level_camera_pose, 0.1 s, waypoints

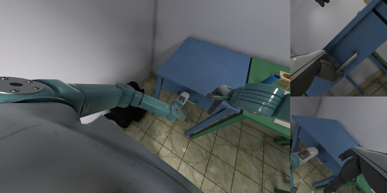R 318 402 222, 0 100 0, 50 0 87, 96, tips 15 -10 124, 21 104 125, 4 104 125. L 270 583 352, 32 82 47, -47 57 -68, 0, tips 15 -43 123, 21 -50 125, 5 -45 123. Base. Camera 606, 0 85 53, 100 0 0
R579600305500600500550500587096t500500500i500500500m500500500 L568646338532582547453557432000t500500500i500500500m500500500 B500500500

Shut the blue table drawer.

R579601305t500499500 L568645339532582547454557432000t505475488i499516491m500504497 B501500500
